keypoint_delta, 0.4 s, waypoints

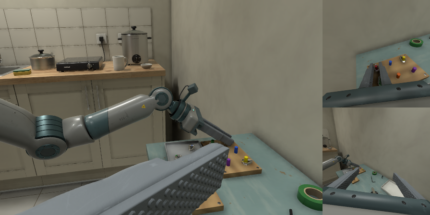R 77 74 53, 60 22 77, 78 6 -62, 128. L 208 340 631, 84 54 -3, -4 0 -100, 20. Camera 1172, -1 34 94, 100 2 0

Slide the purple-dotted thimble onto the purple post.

R500500500500500500500500500 L500477499500500521499500481
